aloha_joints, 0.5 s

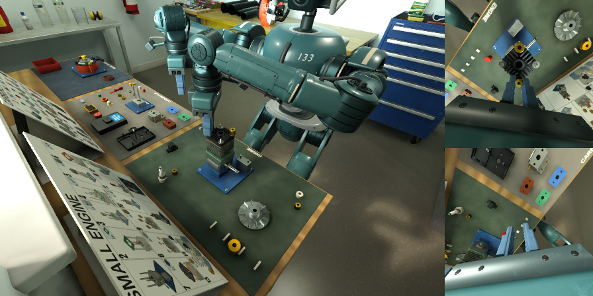R joints 114 58 -91 117 -69 101 -72, 372 -233 186, 0 0 -100, -73 -69 0, 20. L joints 100 8 -80 79 -82 104 -167, 461 -17 177, 0 0 -100, 86 52 0, 15. Torso joints 263. Base. Camera 791 318 528, -56 -49 -67, -67 74 2
[1.747, 0.142, -1.389, 1.373, -1.434, 1.808, -2.907, 0.13, 1.990, 1.012, -1.585, 2.046, -1.207, 1.767, -1.256, 0.18, 0.263, 0.000, 0.000, 0.000]

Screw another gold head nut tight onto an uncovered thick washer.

[1.747, 0.142, -1.389, 1.373, -1.435, 1.808, -2.933, 0.22, 1.990, 1.012, -1.585, 2.047, -1.207, 1.767, -1.256, 0.18, 0.263, 0.000, 0.000, 0.000]
